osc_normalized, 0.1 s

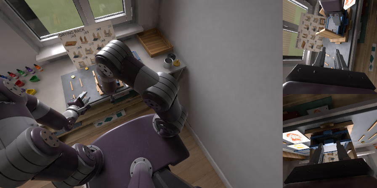R 478 -5 114, 64 -1 -77, 1 100 0, 42. L 431 152 163, 78 -42 -45, -50 1 -87, 30. Base. Camera 0 -26 783, 42 -20 -88, -43 -90 0

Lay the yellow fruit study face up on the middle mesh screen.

[-0.044, -0.003, 0.010, 0.000, 0.000, 0.000, 0.11, 0.000, 0.000, 0.000, 0.000, 0.000, 0.000, 0.37, 0.000, 0.000, 0.000]
